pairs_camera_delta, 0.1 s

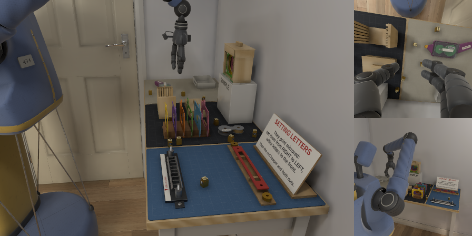R 6 -251 1304, -7 91 42, -18 -42 89, 56, tips 0 -46 177, 15 32 178, -15 32 178. Base. Camera 481, 0 -91 -41

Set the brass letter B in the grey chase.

position x=+51 y=+31 z=+6 rotation rx=+0.0 ry=-1.6 rz=-1.2 grip=-16 thumb thumb_x=+0 thumb_y=+12 thumb_z=+0 index index_x=+0 index_y=-5 index_z=+0 middle middle_x=+0 middle_y=-5 middle_z=+0 | base forward=+0 left=+0 turn_left=+0.0
